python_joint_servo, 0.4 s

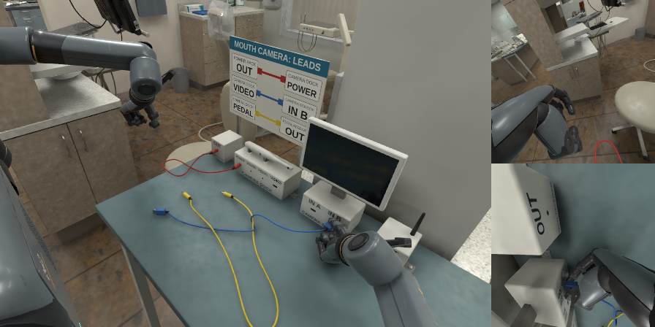R joints 53 64 -72 82 -59 29 -46, 663 -126 40, 63 77 -11, -13 -4 -99, 0, tips 19 35 123, 24 58 126, 6 44 67, -13 40 60. L joints 96 100 -100 107 -108 95 -40, 479 452 151, 26 4 -97, 35 -94 5, 10, tips 17 -28 108, 26 -65 109, 6 -44 75, -13 -40 67. Torso joints 625. Base. Camera 160 -329 586, 56 58 -59, 74 -68 3
right.servo_j([0.930, 1.115, -1.263, 1.437, -1.035, 0.515, -0.807])
right.gripper.move(0.000)
right.move_thumb(0.019, 0.035, 0.123)
right.move_index(0.024, 0.058, 0.126)
right.move_middle(0.006, 0.044, 0.067)
right.move_ring(-0.013, 0.040, 0.060)
left.servo_j([1.681, 1.754, -1.739, 1.875, -1.883, 1.656, -0.706])
left.gripper.move(0.010)
left.move_thumb(0.017, -0.028, 0.108)
left.move_index(0.026, -0.065, 0.109)
left.move_middle(0.006, -0.044, 0.075)
left.move_ring(-0.013, -0.040, 0.067)
torso.move(0.625)
base.move(0.000, 0.000, 0.000)

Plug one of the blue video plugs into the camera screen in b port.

right.servo_j([0.907, 1.120, -1.243, 1.449, -1.007, 0.514, -0.815])
right.gripper.move(0.008)
right.move_thumb(0.019, 0.029, 0.123)
right.move_index(0.026, 0.065, 0.125)
right.move_middle(0.006, 0.044, 0.070)
right.move_ring(-0.013, 0.040, 0.062)
left.servo_j([1.682, 1.755, -1.739, 1.876, -1.883, 1.657, -0.706])
left.move_thumb(0.017, -0.029, 0.107)
left.move_index(0.025, -0.065, 0.109)
left.move_middle(0.006, -0.044, 0.074)
